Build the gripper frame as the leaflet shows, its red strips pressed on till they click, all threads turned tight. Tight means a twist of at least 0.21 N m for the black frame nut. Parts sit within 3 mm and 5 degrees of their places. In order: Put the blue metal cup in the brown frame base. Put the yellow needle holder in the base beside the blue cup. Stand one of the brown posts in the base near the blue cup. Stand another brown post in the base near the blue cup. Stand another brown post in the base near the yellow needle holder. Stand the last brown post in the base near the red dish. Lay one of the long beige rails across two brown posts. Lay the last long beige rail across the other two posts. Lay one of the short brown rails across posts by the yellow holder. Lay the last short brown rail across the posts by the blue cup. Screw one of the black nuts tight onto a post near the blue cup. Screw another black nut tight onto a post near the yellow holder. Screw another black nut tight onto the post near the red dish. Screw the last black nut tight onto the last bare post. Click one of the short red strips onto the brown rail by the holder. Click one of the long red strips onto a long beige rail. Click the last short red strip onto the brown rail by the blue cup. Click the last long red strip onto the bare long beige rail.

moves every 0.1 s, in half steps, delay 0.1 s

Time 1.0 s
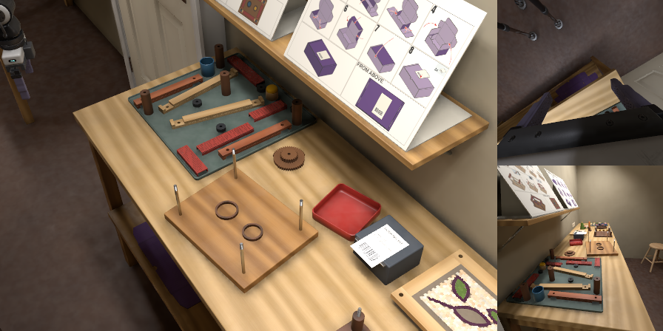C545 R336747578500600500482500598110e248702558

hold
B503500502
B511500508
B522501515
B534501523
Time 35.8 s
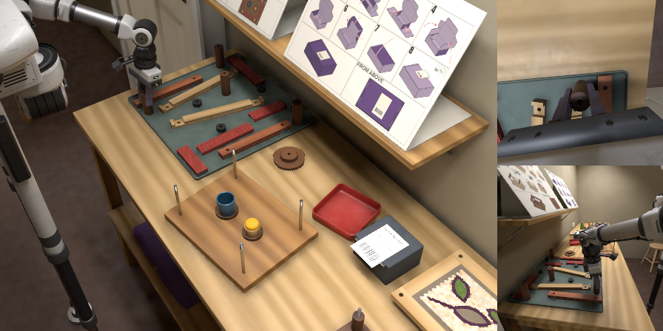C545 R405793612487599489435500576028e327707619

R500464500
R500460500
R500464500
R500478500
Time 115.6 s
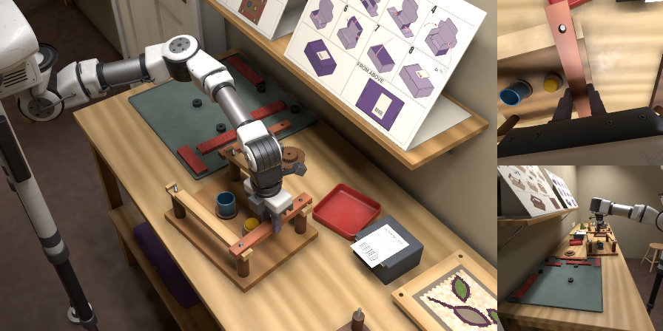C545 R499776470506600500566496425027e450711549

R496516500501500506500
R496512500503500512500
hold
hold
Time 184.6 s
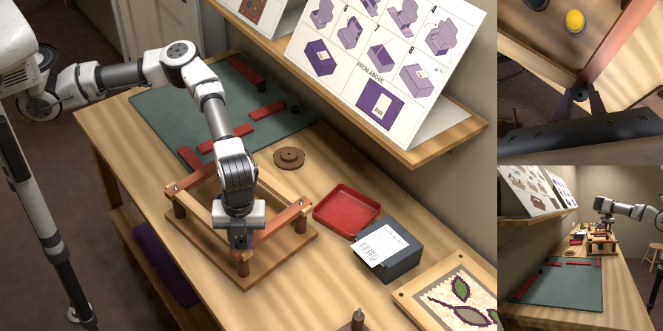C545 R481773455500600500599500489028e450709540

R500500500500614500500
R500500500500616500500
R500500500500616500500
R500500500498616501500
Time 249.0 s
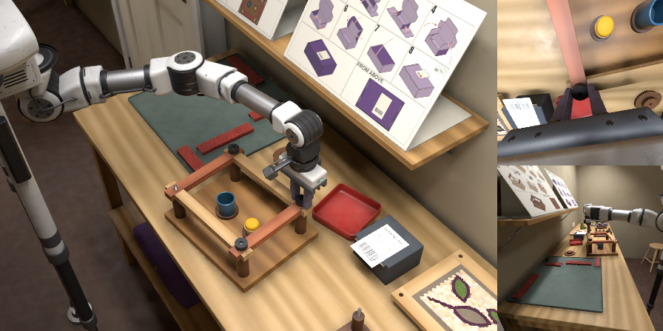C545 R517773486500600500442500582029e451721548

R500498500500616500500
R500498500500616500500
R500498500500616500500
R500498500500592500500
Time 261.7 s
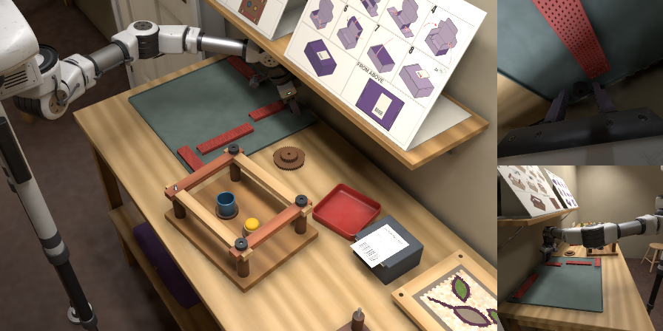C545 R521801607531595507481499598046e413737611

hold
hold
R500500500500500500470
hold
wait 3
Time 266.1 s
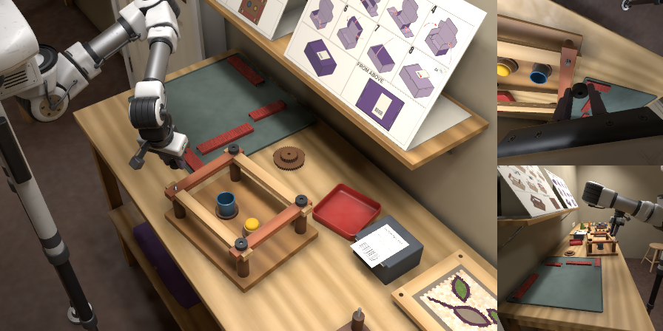C545 R441763509512595529407500537029e432696585

R502518461
R500524486498498501500
R501518497
R500508500
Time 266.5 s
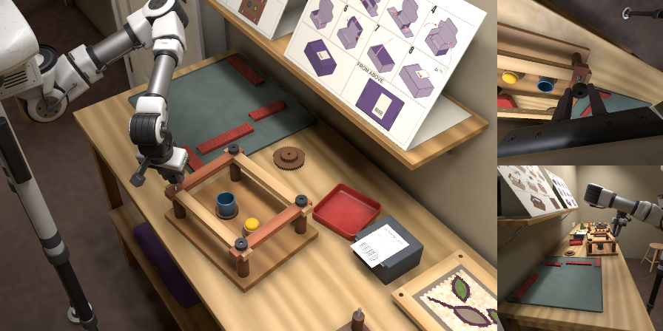C545 R440766502510595530406499533029e438696574

hold
hold
hold
R500508500
R500516500499502498500
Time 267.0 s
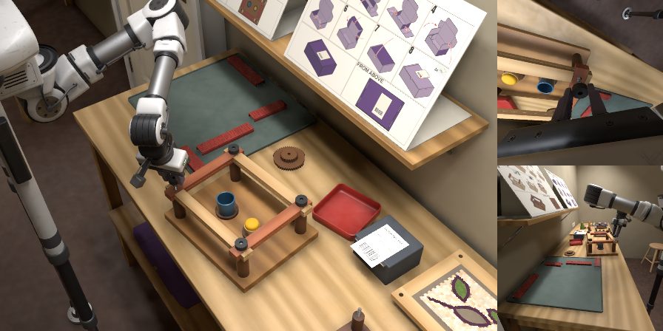C545 R440767502510595530406500533029e438697575

R500520500
R500518500
R500516500
R500514500
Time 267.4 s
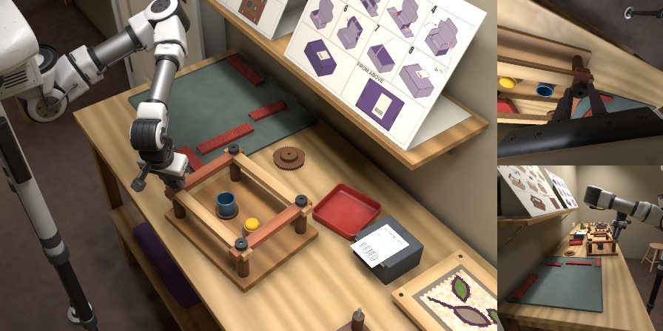C545 R441771502511595529406501534029e439699574

R500510500
hold
R500508500
hold
R500508500498500501500
R500508500489500505500
R500508500478500507500
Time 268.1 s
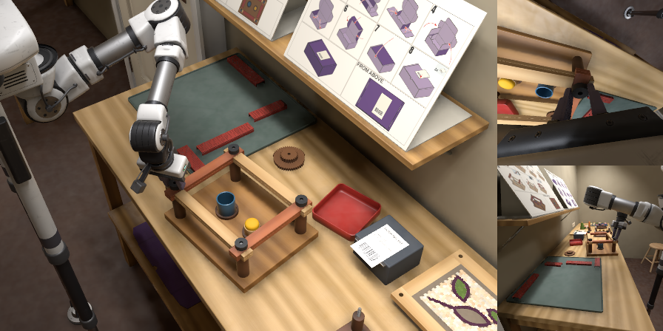C545 R440772502511595529406501534029e439699574

R501508497472498508500
R501508497471498511500
R501508497471500511500
R501508497471508511500
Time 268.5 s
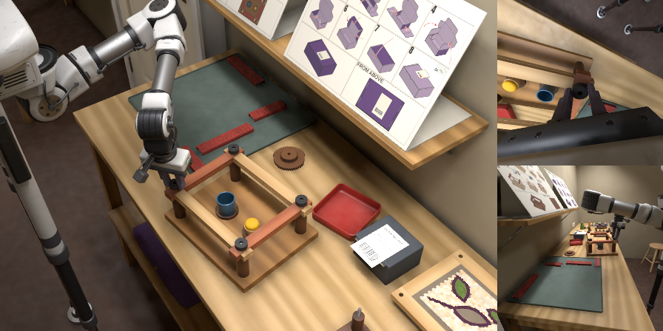C545 R440772502506599513406501533029e435705585

R502506499482542509500
R502506499493582504500
R500506500500604500500
R502506499500610500500
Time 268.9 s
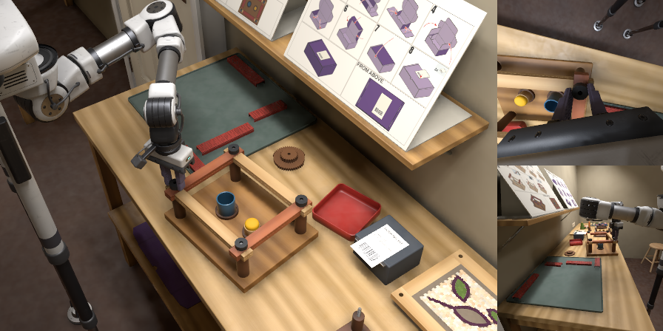C545 R440772502501600500419501559029e431712592

R502506499500610500500
R502506499502610499500
R502506499502610499500e507530496
R502506499502612499500
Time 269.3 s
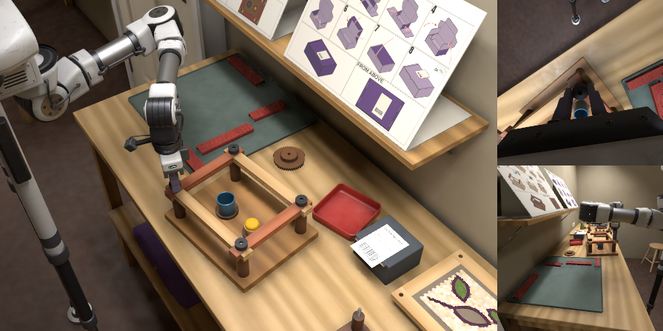C545 R440772502501600500484500599029e432716593

R502506499502612499500
R502506499502610499500
R502506499502610499500
R502506499502604499500
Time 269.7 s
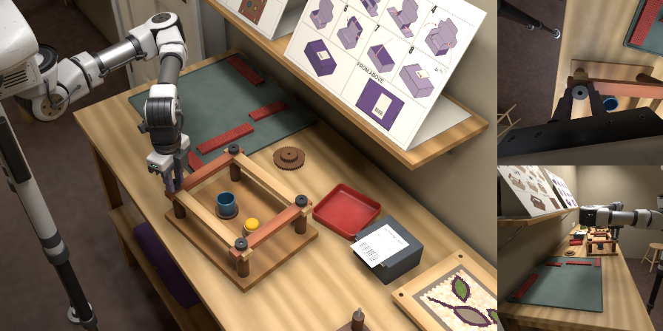C545 R440772502501600500559500581029e433720592

R502506499502574499500
R502506499502542499500
R502506499502524499500
R502506499501518497500
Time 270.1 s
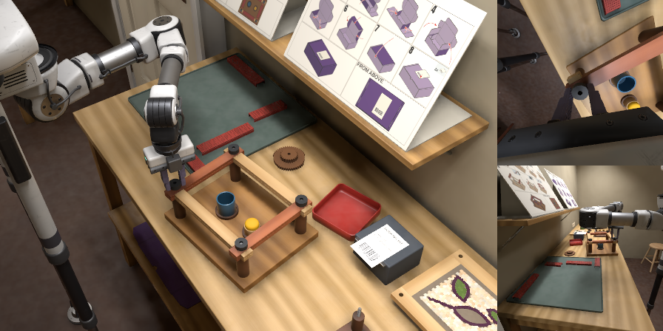C545 R440772502500600500592500539029e433722592

R502506499499518498500
R502506499500520500500
R502506499500520500500
R502506499500518500500
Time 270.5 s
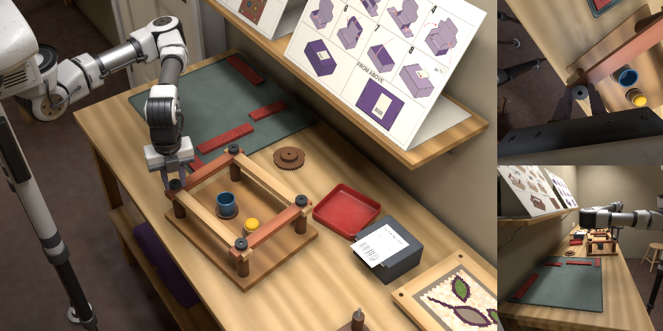C545 R440772502500600500596500527029e433723592

R502506499500518500500
R502504499499518498500e505524497
R501504497499516498500e508596483
R501504497499512498500e509652466
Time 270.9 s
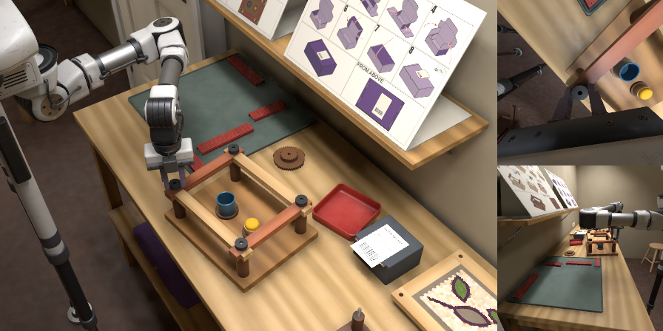C545 R440772502501600500599499514029e433724592

Re504622465
R502504499
hold
R502506499500500500500
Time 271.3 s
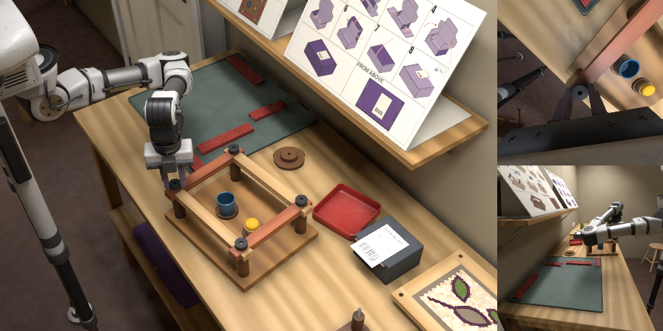C545 R440772502501600500600499509029e434746587

hold
R502506499500500500510
R502506499500500500509
hold
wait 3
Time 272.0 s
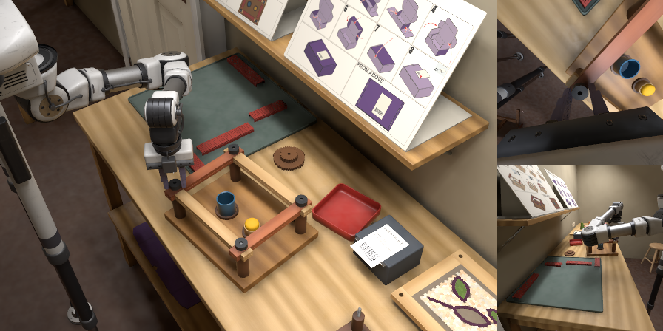C545 R440773502500600500600500509038e434746587

R499498498500492500500e502488503
R499498498500454500500e501436521
R500500500500412500500e496384531
R499500503500390500500e493402523
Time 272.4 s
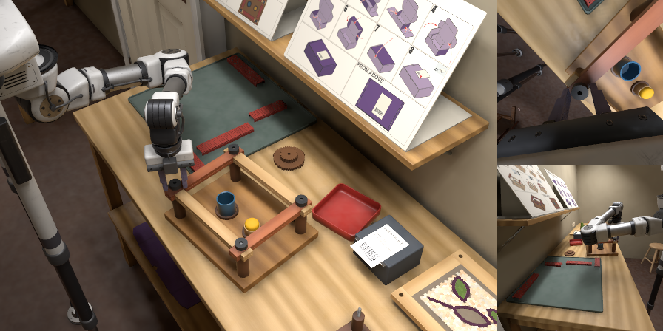C545 R440773502501600500598500522038e435741588

R499500503500384500500
R500500500498384501500
R500498500498384501500
R500500500498384501500
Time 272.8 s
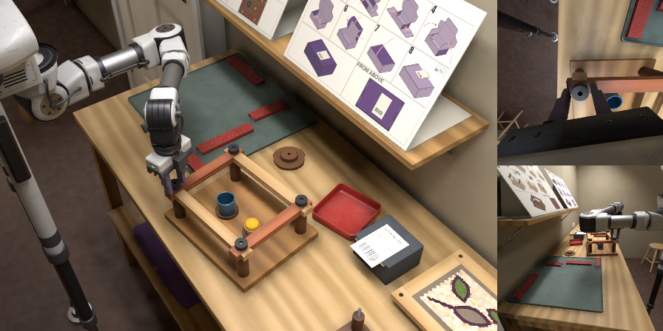C545 R441773502501600500551499586038e434727591

R500500500500384500500
R500500500500384500500
R500500500500384500500e500494500
R500500500498384501500
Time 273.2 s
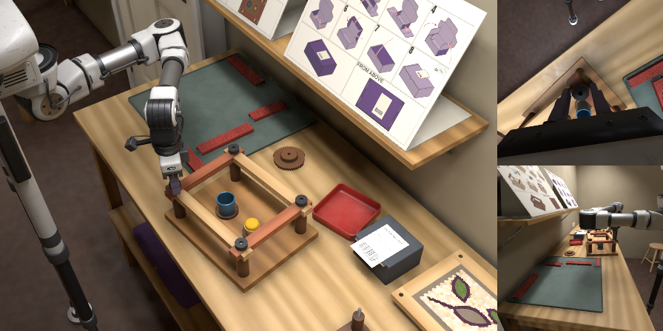C545 R440773502501600500470500595038e433724592

R500500500498384501500
R500500500500384500500
R500500500500384500500
R500500500500384500500
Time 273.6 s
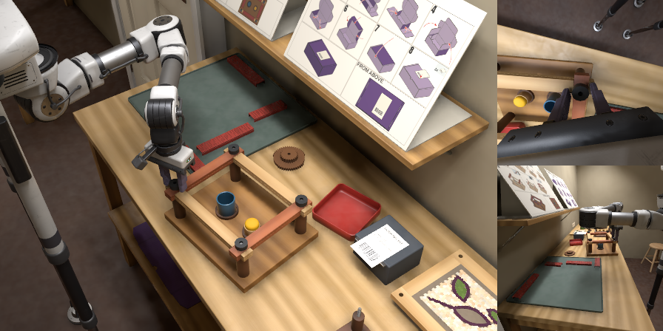C545 R440773502500600500409500542038e433721592

R500500500500384500500
R500500500497384499500
R500500500497384499500
R500500500498384501500e496484500
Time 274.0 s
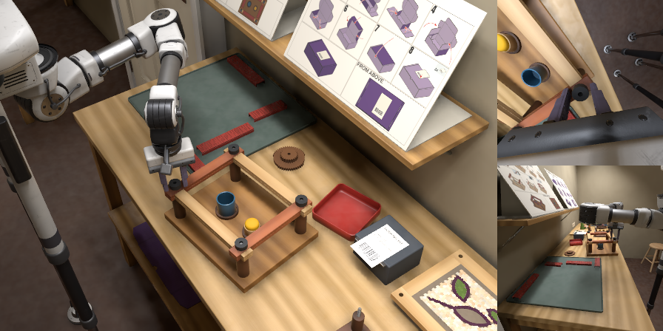C545 R441773502501600500408501460038e432716592

R500500500501384502500
R500500500500384500500
R500500500500384500500e497480502
R498500501498384501500
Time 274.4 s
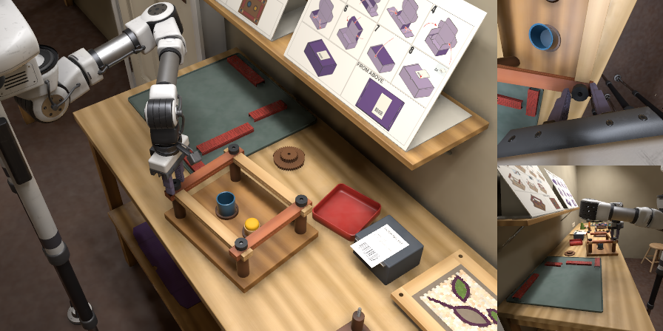C545 R441773502501600500468500405038e431712592

R500500500498384501500
R500500500500384500500
R500500500500384500500
R500500500500384500500e497478495
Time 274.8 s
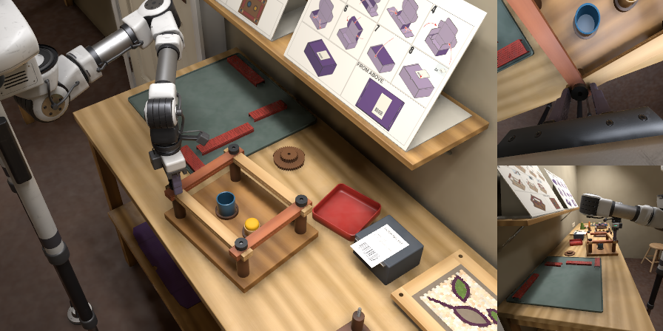C545 R440773502501600500549499413038e430707592

R500500500500392500500
R500500500500432500500
R500500500500474500500
hold
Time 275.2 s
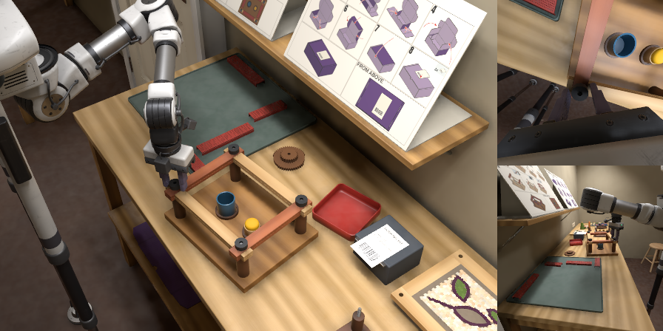C545 R440773502501600500594499465038e430702591

hold
R500500500500500500479
hold
hold
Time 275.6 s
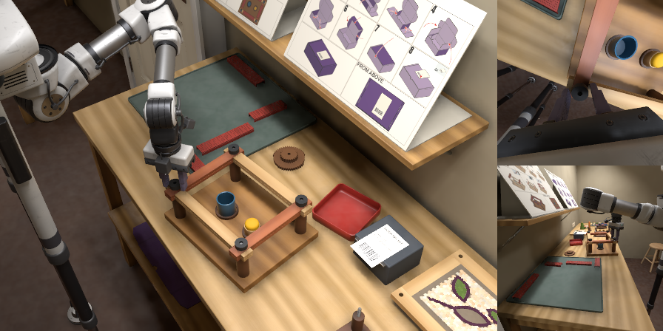C545 R440773502501600500595499467035e430702591

hold
R500500500500508500500
R500500500500546500500
R500500500500588500500
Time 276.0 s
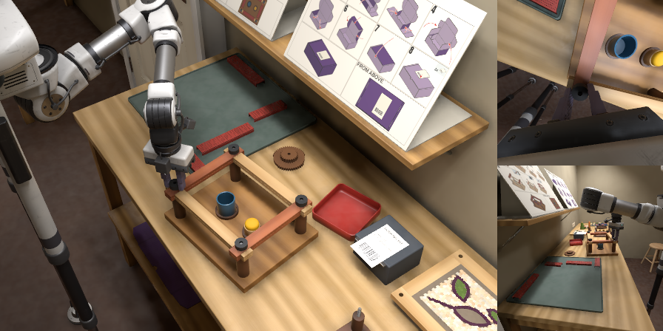C545 R440773502501600500593499462028e430702591

R500500500500610500500
R500500500500614500500
R500500500500614500500e505530504
R502500499500614500500
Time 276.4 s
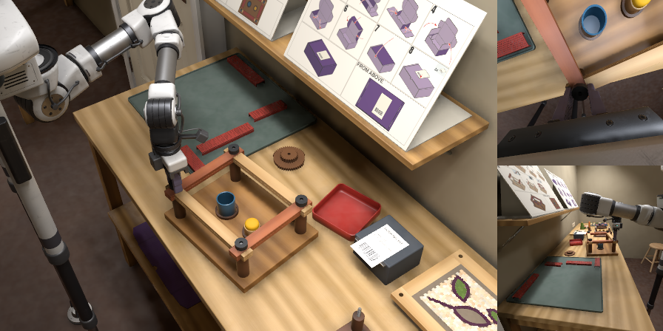C545 R440773502501600500540499408028e430707592

R502500499502614499500
R502500499502614499500
R502500499502616499500e506526501
R502500499502616499500
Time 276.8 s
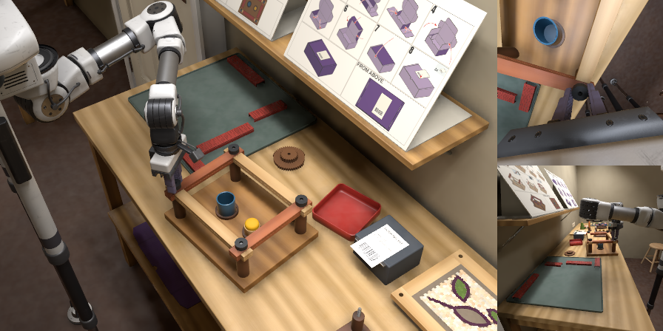C545 R440773502500600500460500408028e431712593

R502500499501614497500
R502500499499614498500
R502500499501614497500
R502500499501614497500e505524497
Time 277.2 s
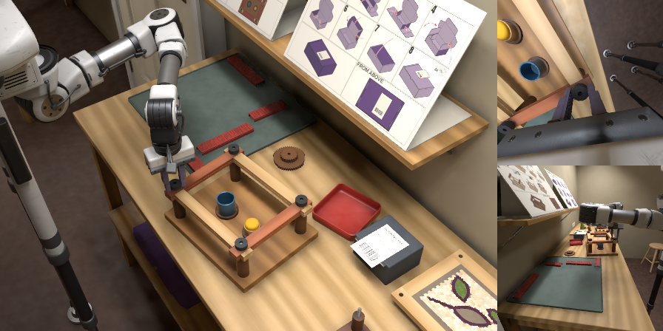C545 R440773502500600500405500468028e432717593

R501498497502616499500
R501498497500616500500
R501498497499614498500
R501498497499614498500e502522499
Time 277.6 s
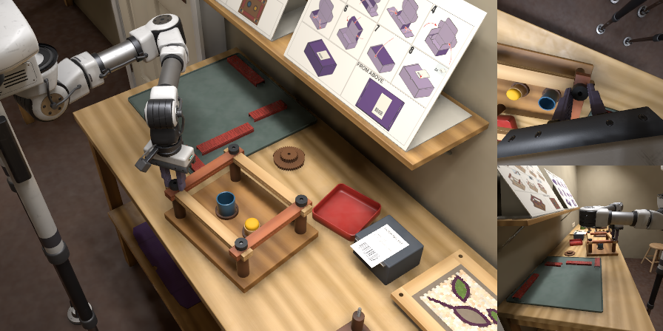C545 R440773502500600500412500548028e433721592

R499498498500614500500
R499498498500614500500
R499498498500616500500
R499498498500616500500
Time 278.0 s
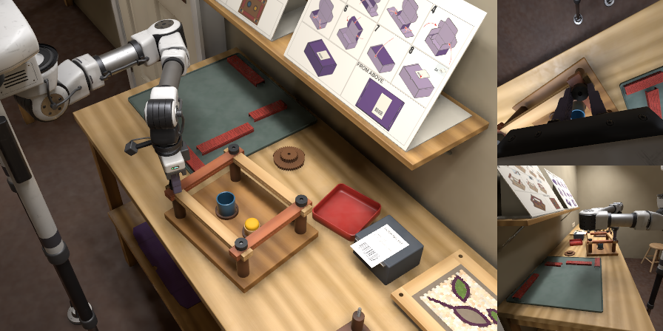C545 R440773502501600500475500597028e433725592

R499498498500614500500e502514499
R500498500500614500500
R500498500501614497500
R500498500501616497500e501512497
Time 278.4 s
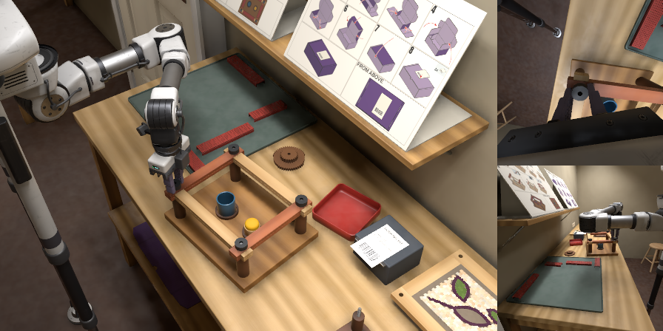C545 R440773502500600500555500584028e433727592

R500498500502616499500
R500498500502608499500
R500498500502568499500e502508496
R500498500500526500500
